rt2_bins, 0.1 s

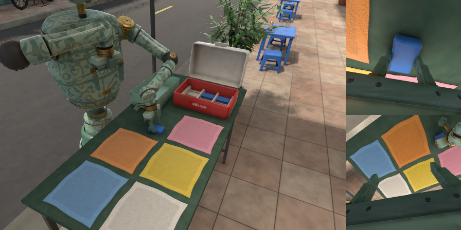R 391 -127 392, 0 0 -100, 0 100 0, 110. L 418 107 26, 20 6 -98, -27 96 1, 50. Base. Camera 1144 -619 854, -52 62 -59, 76 65 2

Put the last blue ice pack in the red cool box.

0 128 128 128 128 128 128 0 128 129 139 128 128 128 154 128 128 128
